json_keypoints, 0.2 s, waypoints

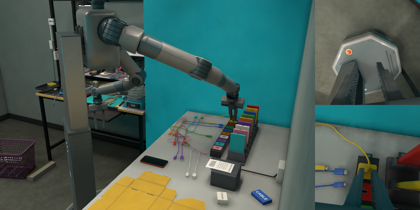R 814 -224 896, 37 30 -88, 64 -77 0, 16. L 85 328 736, -4 -23 -97, 99 -16 0, 40. Base. Camera -315 -1580 1605, 38 86 -35, 91 -41 0
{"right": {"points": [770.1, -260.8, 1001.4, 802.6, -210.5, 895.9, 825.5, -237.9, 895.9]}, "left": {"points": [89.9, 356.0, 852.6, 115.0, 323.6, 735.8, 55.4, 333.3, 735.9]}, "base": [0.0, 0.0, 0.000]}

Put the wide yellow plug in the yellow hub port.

{"right": {"points": [773.1, -258.7, 997.6, 810.6, -214.3, 892.2, 823.6, -229.9, 892.2]}, "left": {"points": [89.6, 355.8, 852.7, 114.8, 323.5, 735.9, 55.2, 333.1, 736.0]}}
